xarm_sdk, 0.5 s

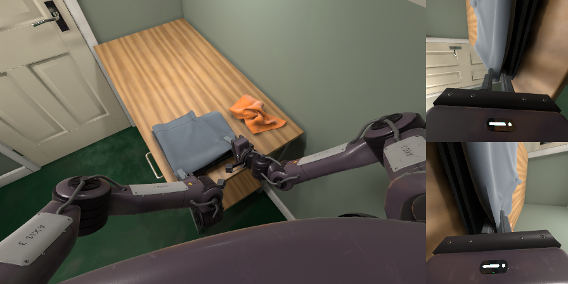R 546 -188 872, 85 28 -44, 42 13 90, 13. L 448 14 873, 86 28 -43, -41 -13 -90, 17. Base. Head -14 57. Camera 124 -19 1575, 52 -13 -84, -25 -97 0
right.set_servo_cartesian([545.9, -187.6, 872.1, 116.1, -0.2, 107.9])
right.set_gripper_position(102)
left.set_servo_cartesian([448.4, 14.2, 873.0, -115.2, 0.1, -71.8])
left.set_gripper_position(133)
base.move(0.0, 0.0, 0.0)
head.move(-14.4, 57.3)

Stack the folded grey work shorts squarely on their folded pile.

right.set_servo_cartesian([544.2, -187.7, 875.1, 116.0, -0.2, 107.9])
right.set_gripper_position(198)
left.set_servo_cartesian([446.1, 13.6, 874.4, -115.8, 0.0, -71.9])
left.set_gripper_position(189)
head.move(-14.4, 57.2)
